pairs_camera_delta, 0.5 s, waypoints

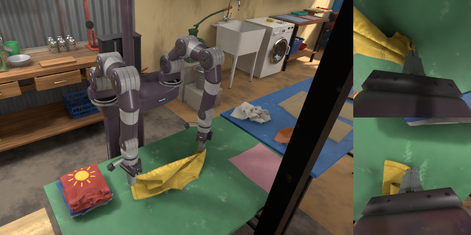R -201 288 1136, -4 85 53, -73 -39 56, 5. L 134 167 1352, -4 85 52, 39 -47 79, 3. Base. Camera 1709, 6 -84 -55

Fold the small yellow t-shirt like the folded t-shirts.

R: position x=-50 y=-33 z=+57 rotation rx=+1.1 ry=-0.9 rz=+0.6 grip=-2 | L: position x=-49 y=-32 z=+57 rotation rx=+1.0 ry=-0.4 rz=+0.7 grip=-3
